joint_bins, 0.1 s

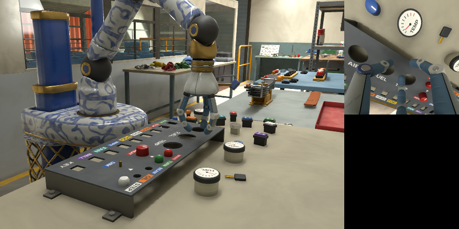R joints 1 31 -18 93 10 58 64, 536 -126 92, 0 -1 -100, 7 -100 1, 41, tips 0 -29 147, 25 14 147, -25 14 146. Torso joints 495. Base. Camera 847 -855 322, -46 85 -24, 88 48 1

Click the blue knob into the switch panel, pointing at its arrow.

121 133 133 119 127 131 129 76 128 128 128 128 128 128 128 128 128 128 128 128 128
